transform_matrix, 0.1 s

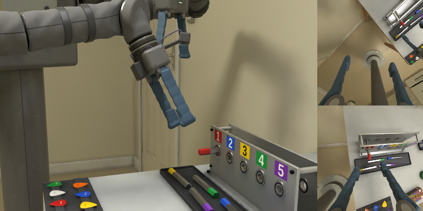R 588 123 141, 39 23 -89, 87 -39 28, 66. L 409 272 271, 0 0 -100, 24 -97 0, 124. Camera 1130 -425 313, -73 66 -18, 67 74 0
right matrix: 0.283 0.874 0.394 0.588 0.889 -0.393 0.235 0.123 0.360 0.284 -0.889 0.141; gripper: 0.066
left matrix: 0.970 0.243 0.000 0.409 0.243 -0.970 0.000 0.272 0.000 0.000 -1.000 0.271; gripper: 0.124

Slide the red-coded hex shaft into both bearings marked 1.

done
